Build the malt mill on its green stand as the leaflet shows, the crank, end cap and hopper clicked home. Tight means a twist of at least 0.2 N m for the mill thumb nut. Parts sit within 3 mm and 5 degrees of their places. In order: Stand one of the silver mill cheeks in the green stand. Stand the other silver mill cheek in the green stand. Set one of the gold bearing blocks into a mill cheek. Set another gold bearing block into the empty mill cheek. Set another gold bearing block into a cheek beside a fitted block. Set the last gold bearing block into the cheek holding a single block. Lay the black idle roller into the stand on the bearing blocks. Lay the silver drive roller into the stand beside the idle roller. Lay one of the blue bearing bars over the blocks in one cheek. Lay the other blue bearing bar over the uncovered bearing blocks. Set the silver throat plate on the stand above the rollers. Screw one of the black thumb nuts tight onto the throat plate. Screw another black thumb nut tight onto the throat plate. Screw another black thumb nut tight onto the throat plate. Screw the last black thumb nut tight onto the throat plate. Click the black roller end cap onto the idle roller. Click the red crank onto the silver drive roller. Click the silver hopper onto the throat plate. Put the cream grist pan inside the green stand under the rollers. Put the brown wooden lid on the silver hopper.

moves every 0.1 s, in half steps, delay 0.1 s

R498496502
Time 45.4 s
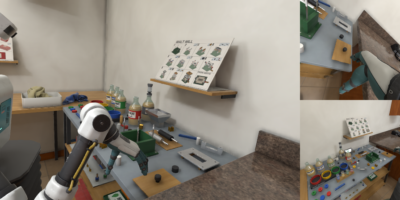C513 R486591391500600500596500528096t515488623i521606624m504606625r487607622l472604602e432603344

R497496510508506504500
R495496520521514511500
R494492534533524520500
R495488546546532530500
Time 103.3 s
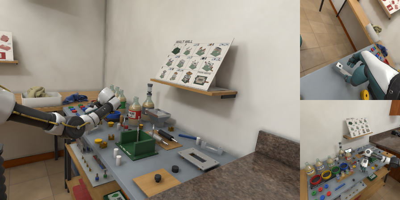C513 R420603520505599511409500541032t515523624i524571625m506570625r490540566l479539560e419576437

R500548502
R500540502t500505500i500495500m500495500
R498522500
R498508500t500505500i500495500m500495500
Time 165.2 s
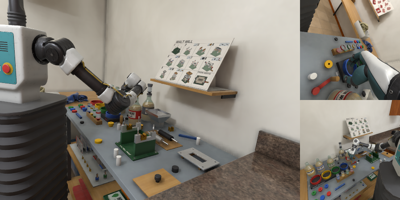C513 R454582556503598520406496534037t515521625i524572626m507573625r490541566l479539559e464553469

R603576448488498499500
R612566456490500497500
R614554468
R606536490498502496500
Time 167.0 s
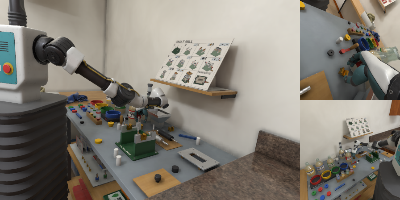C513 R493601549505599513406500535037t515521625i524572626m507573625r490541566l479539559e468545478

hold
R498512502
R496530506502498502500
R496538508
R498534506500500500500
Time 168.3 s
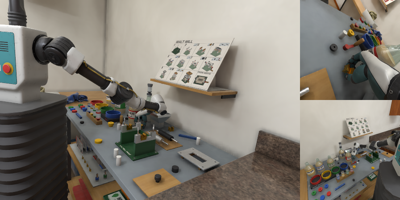C513 R493612551504599513406500534020t515529625i524564626m507565626r490541566l479539559e465544485

Rt501508497i499495498m499497498
Rt501516495i498492497m499495497r500500497l500500497
Rt502521493i498490497m499493496l501500497
Rt502519494
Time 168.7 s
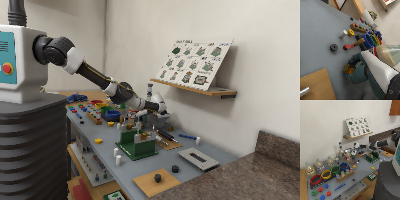C513 R493612551504599513406500534018t515530624i524563625m506564625r490541563l479539557e465545485

Rr500500497l501501498
R498486498l500500498
R496468498r500500497l500500498
R495456484502494498500r499500497l500500498
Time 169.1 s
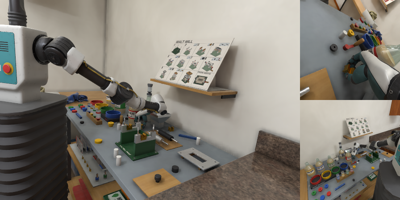C513 R493610551505599513406500534018t515531624i524563625m506564625r491540561l479540555e466545484

R492456460506482498500
R482456433508466496500r500501497l500501498
R467450412508450496500
R457446408510442497500
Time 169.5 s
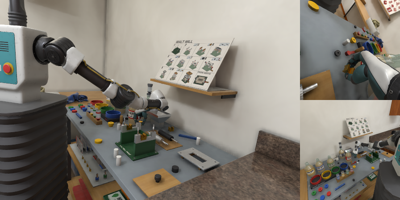C513 R490602540504598518401502514018t515531624i524563625m506564625r490541557l479541553e469546469

R462448420512442497500m500493498r499501499l500501498
R481458449514454497500
R511472485514474495500
R526484507512490495500t502518495m500492497r500501499
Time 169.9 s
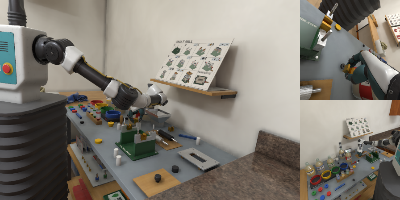C513 R486595529500596526401504485018t515531624i524563626m506564625r490542557l478542551e473542458

hold
R504496504
hold
hold
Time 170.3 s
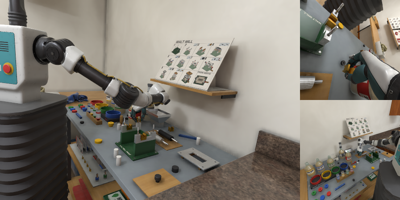C513 R489594531501595530402507483018t515531625i524563626m507564625r490543556l478542551e474541459

B500501499
B501508494
B502521483
B504535471
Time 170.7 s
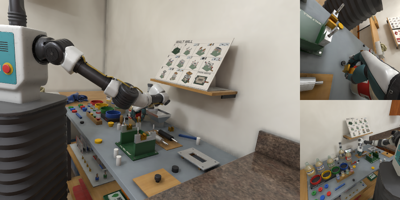C513 R489594530501595530401506484018t515531625i524563626m507564625r490543556l478542551e472541458

B506547461
B507556455
B508560452
B508558453
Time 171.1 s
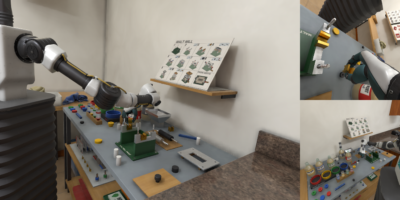C513 R475593521505595530400507496018t515531625i524563626m507564625r490543556l478542551e454541452

B507552456
B505543464
B503530475
B502515487
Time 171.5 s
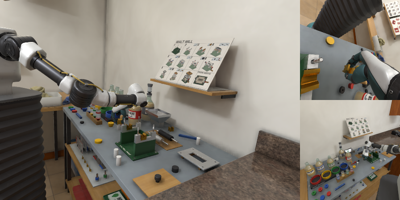C513 R460593513509595529401507509018t515531625i524563626m507564625r490543556l478542551e428541447

hold
hold
hold
hold
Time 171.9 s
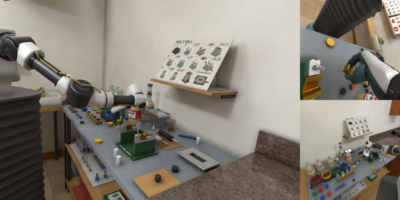C513 R462594512509595529401506510018t515531625i524563626m507564625r490543556l478542551e427541447

hold
hold
hold
hold
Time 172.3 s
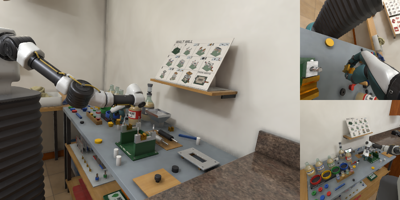C513 R460594513509595529401507509018t515531625i524563626m507564625r490543556l478542551e427541447

hold
hold
R510484493501488490500
R525472485505474480500
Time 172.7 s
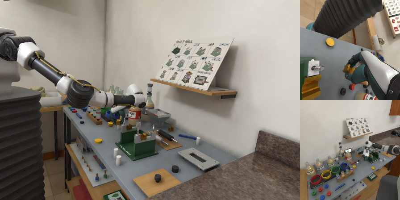C513 R461593512510595529401508507018t515531625i524563626m507564625r490543556l478542551e427541447

R543458476506458470500
R550452469506448464500
R554446467504440462500
R554444465502438462500
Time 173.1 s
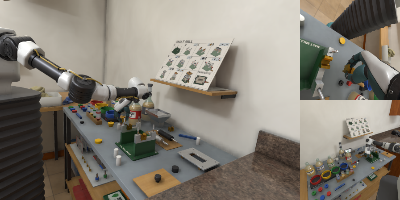C513 R471585507520590538408531476018t515531625i524563626m507564625r490543556l478542551e430533444

R552444465498436464500
R552448463494434466500
R550454461490434470500
R548464459488434473500
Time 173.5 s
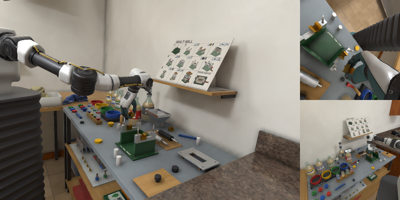C513 R482575500521587545437548439018t515531625i524563626m507564625r490543556l478542551e433524441

R546480455485438477500
R545494451479440481500
R543504450475442485500
R541508448473442489500
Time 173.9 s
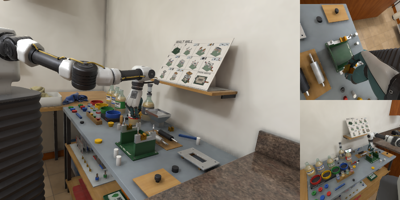C513 R492574490514590542474544414018t515531625i524563626m507564625r490543556l478542551e434520439

R537512446472444494500
R535512444470444498500
R531512444468444502500
R529510442464444504500
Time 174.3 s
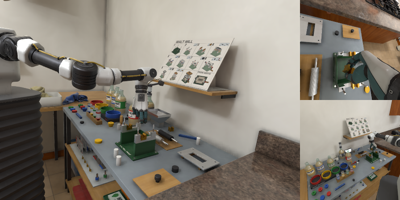C513 R498577480504596529506529404018t515531625i524563626m507564625r490543556l478542551e434520439

R525510447464446506500
R521508453464446508500
R516506463468452510500
R513504475472460508500
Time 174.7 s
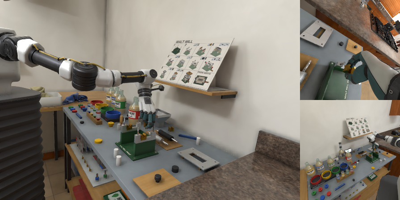C513 R503579468491600502544506410018t515531625i524563626m507564625r490543556l478542551e434521440

R507508488482472505500
R502512494490484503500
R498510496496494500500
R498502498498498498500
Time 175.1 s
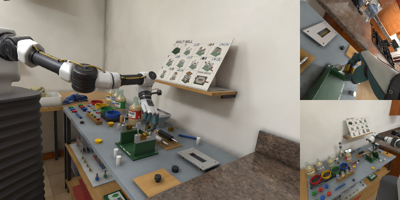C513 R505582466488599492555500417018t515531625i524563626m507564625r490543556l478542551e433523440

R498496500
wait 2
R496496500
R496498500500504498500
R496500500498504496500
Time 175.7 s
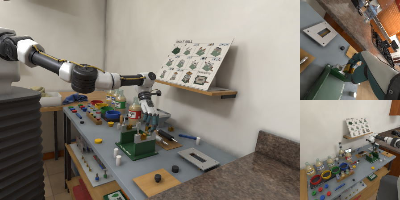C513 R505582466489599492556499417018t515531625i524563626m507564625r490543556l478542551e433523440

R496504500
R496504500
R496504500
R496502500
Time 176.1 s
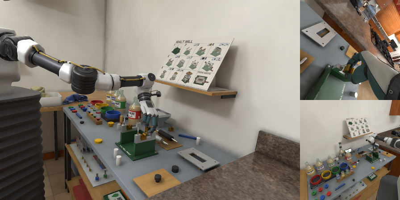C513 R505584466490599491554498416018t515531625i524563626m507564625r490543556l478542551e433525441

R494500500
R494500498
R496500498
R496502500
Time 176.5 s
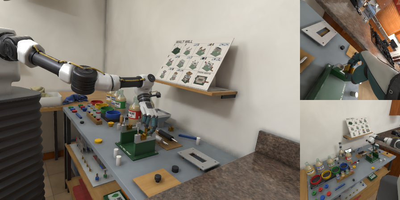C513 R504585466491599491554498416018t515531625i524563626m507564625r490543556l478542551e433525440

R496502500
R498504500
R498506500
R498508502
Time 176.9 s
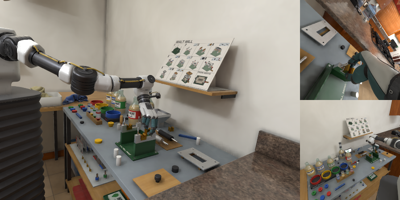C513 R504586466490599491554498416018t515531625i524563626m507564625r490543556l478542551e432526441

R500508502
R500508502
R498508502
R496506500m499491496
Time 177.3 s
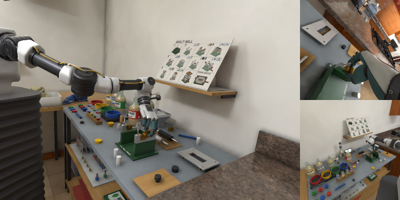C513 R505588466490599491554498416018t515531625i524563626m507564625r490543556l478542551e432527442

R498504500
R498504500
R498502500
R496502500
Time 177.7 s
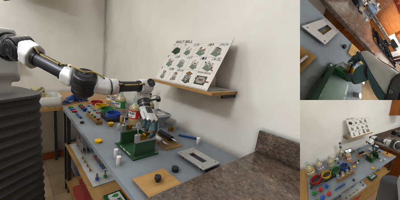C513 R505590466490599491554498416018t514531625i524563626m506564625r490543556l478542551e432528443

hold
hold
hold
Rt501509498i500495499m500496499
Rt499500500i500499500m500499500
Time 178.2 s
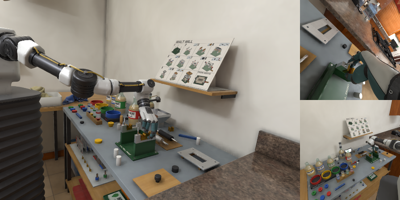C513 R505591466491599491554498416019t514530625i524564626m507564625r490543556l478542551e432529443

Rt500498500i500502500m500502500
R498494500t500496500i499504500m500504500
R498472500t501493500i500507500m500507500r500499502l500499501
R496446502500498500500t501498500i500502500m500502500r500498503
R494430508494488496500t500491500i500509500m500509500r500498506l501498505
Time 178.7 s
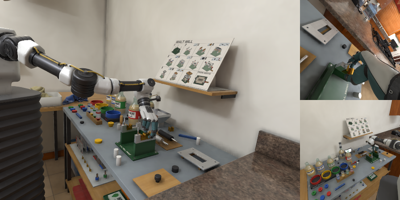C513 R505588466490599491554498416030t515525625i524569626m507569625r490542557l478541551e432528442

R491430517488474495500m500506500r500500504l501499504
R478432535478456495500m500506500r500500503l501498504
R463434552472442496500r500500502l500500504
R443444565470436498500r500500502l500500504
